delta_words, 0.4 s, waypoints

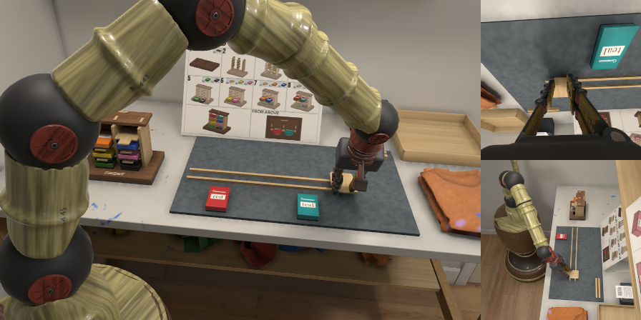R 273 615 770, 5 90 44, -99 0 11, 27. Base. Camera 662, 1 58 82, 100 -3 0

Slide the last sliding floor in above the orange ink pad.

R left 130 up 49 near 3 tipaway 0 close 10
